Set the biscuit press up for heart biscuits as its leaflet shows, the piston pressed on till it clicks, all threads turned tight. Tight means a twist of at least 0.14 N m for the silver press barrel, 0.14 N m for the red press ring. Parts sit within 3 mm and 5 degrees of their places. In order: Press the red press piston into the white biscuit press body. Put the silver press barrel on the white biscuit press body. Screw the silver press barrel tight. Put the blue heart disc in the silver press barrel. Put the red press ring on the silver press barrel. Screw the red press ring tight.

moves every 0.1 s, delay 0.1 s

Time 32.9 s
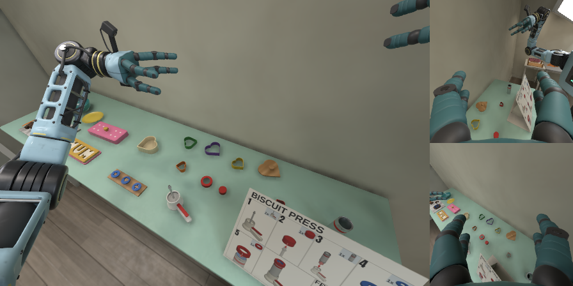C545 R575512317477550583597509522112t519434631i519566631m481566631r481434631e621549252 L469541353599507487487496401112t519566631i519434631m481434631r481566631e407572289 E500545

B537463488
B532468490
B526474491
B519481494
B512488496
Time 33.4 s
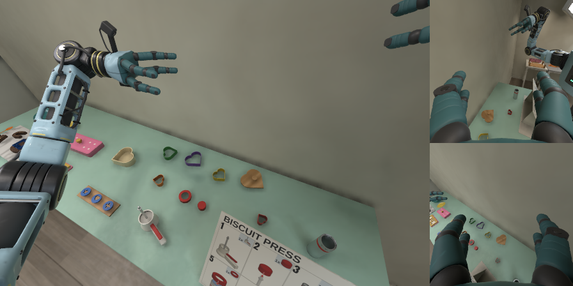C545 R575512316477550583597509522112t519434631i519566631m481566631r481434631e622549253 L469541353599507487487495401112t519566631i519434631m481434631r481566631e408572290 E500545

B505494498
hold
hold
hold
hold
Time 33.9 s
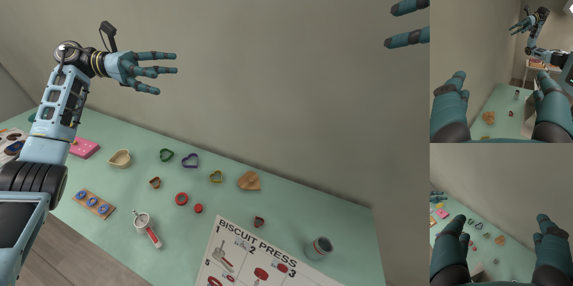C545 R575511317477550584597509522112t519434631i519566631m481566631r481434631e625549255 L469541353599507487487496401112t519566631i519434631m481434631r481566631e411572293 E500545

hold
hold
hold
hold
hold
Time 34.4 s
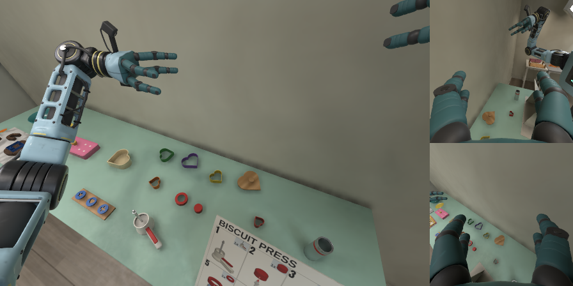C545 R575511317477550583597509522112t519434631i519566631m481566631r481434631e624549255 L469541353599507487487496401112t519566631i519434631m481434631r481566631e411572292 E500545

hold
hold
L500500499
L502511502499497503500
L507543510497491512500
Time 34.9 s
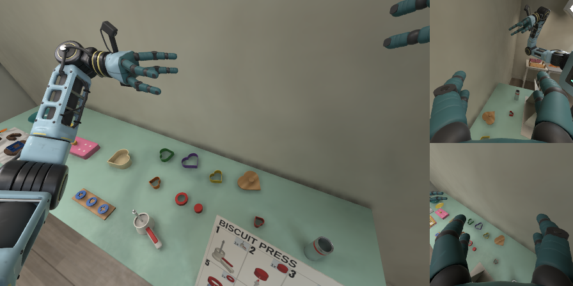C545 R575511317477550583597509522112t519434631i519566631m481566631r481434631e624549255 L469541354599507487487496401112t519566631i519434631m481434631r481566631e411572292 E500545

L512594520495481525500
L513653522496474539500
L507702508501472550500e469542456
L499727478508478555500e463542444
L494724441514489553500e461536436
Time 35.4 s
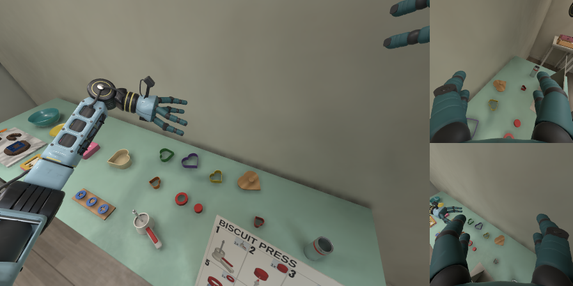C545 R575511317477550583597509522112t519434631i519566631m481566631r481434631e624549255 L473589361588546512517493402112t519566631i519434631m481434631r481566631e406582285 E500545

L496694410517501543500e464528435
L502648396516509530500e470518442
L507598407513512517500e478509456
L507554435507510508500e487504473
hold
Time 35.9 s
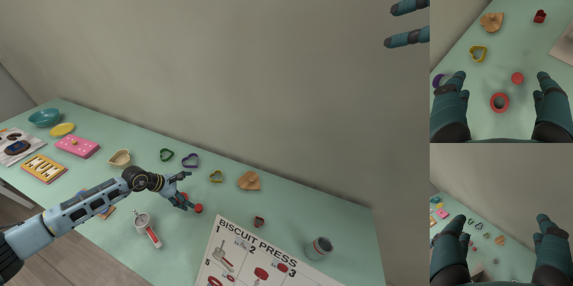C545 R575511317477550583597509522112t519434631i519566631m481566631r481434631e624549256 L473653332558577525514521403112t519566631i519434631m481434631r481566631e393592263 E500545

L502509485
L500503495500501501500
hold
hold
L501500498499500501500t500499500i500501500m500501500r500499500
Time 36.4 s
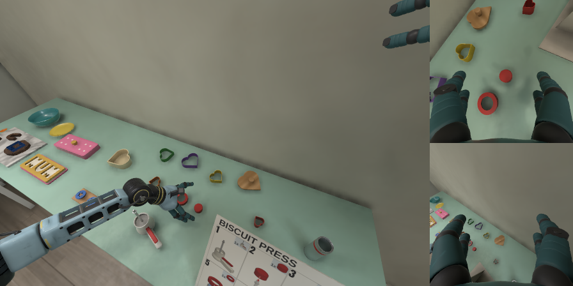C545 R575511317477550583597509522112t519434631i519566631m481566631r481434631e624549255 L473657326558578524510523403112t519566631i519434631m481434631r481566631e391593259 E500545

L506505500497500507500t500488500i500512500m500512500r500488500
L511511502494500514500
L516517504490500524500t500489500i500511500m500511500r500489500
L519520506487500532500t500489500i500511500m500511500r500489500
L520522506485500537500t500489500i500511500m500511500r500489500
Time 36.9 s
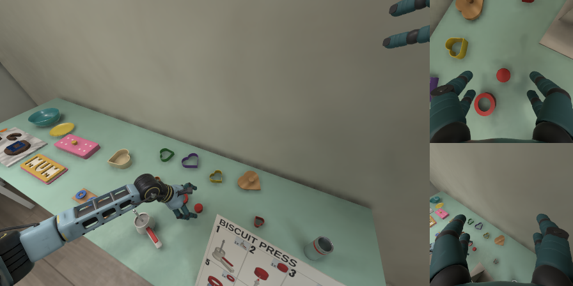C545 R575511317477550583597509522112t519434631i519566631m481566631r481434631e624549256 L477661327545587518506517402091t519553631i519446631m481446631r481554631e396595264 E500545

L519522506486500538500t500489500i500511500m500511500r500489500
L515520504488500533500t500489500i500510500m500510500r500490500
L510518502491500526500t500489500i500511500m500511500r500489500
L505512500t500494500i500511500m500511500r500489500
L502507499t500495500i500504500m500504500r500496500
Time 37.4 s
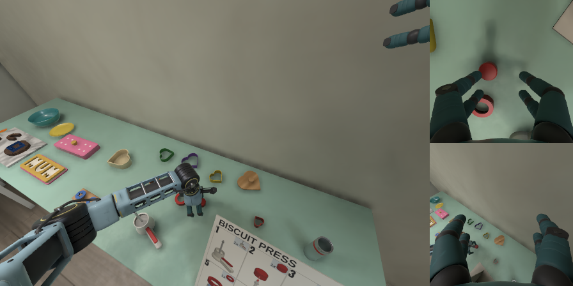C545 R575511317477550583597509522112t519434631i519566631m481566631r481434631e624549255 L481670328505600501502501400057t519535631i519462632m481462632r481538632e418598280 E500545

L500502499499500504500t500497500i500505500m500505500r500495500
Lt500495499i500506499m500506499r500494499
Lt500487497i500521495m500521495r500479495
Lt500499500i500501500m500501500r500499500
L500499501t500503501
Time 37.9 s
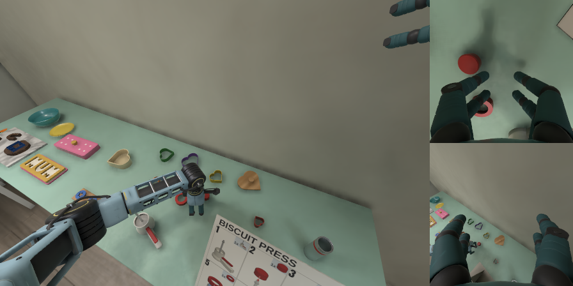C545 R575511317477550583597509522112t519434631i519566631m481566631r481434631e624549255 L482671328500600500502500400032t519525630i519476630m481477630r481524630e423598283 E500545

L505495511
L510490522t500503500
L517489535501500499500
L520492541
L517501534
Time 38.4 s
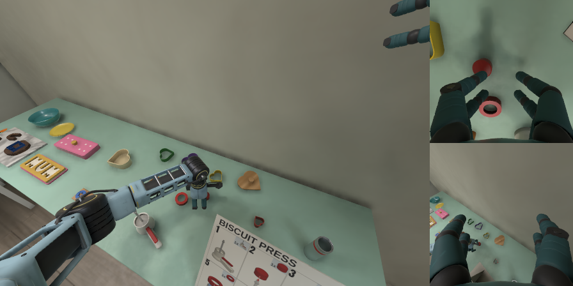C545 R575511317477550583597509522112t519434631i519566631m481566631r481434631e624549255 L485669335500600500502500400046t519531631i519469631m481469631r481531631e428596286 E500545

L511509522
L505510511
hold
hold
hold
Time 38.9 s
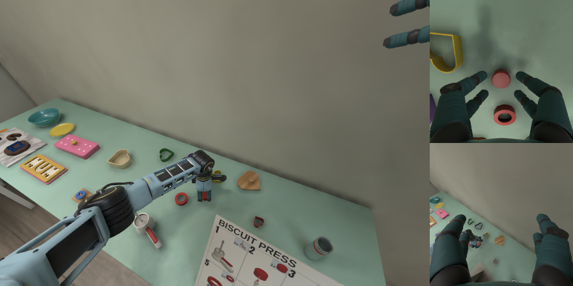C545 R575511317477550583597509522112t519434631i519566631m481566631r481434631e624549255 L489672343500600500502500400046t519531631i519469631m481469631r481531631e439594289 E500545

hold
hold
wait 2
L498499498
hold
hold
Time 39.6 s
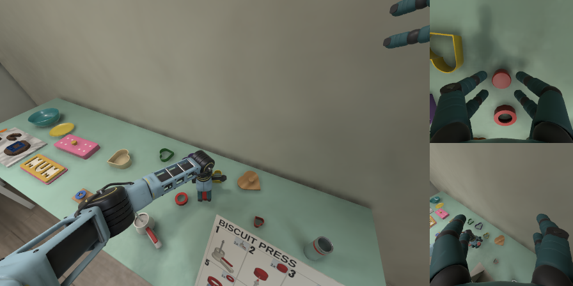C545 R575511317477550583597509522112t519434631i519566631m481566631r481434631e624549255 L489672343500600500502500400046t519531631i519469631m481469631r481531631e439594289 E500545

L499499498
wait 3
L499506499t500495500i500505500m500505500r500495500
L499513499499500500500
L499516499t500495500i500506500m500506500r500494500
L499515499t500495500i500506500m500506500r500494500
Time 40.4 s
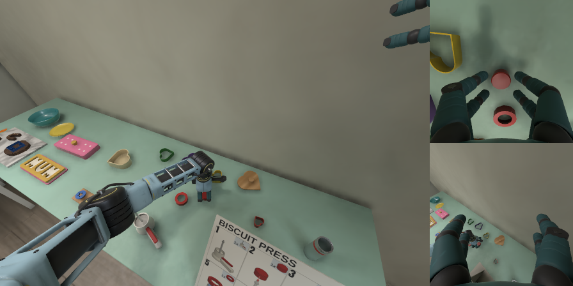C545 R575511317477550583597509522112t519434631i519566631m481566631r481434631e624549255 L489673343500600500502500400040t519528631i519472631m481472632r481528631e440594289 E500545

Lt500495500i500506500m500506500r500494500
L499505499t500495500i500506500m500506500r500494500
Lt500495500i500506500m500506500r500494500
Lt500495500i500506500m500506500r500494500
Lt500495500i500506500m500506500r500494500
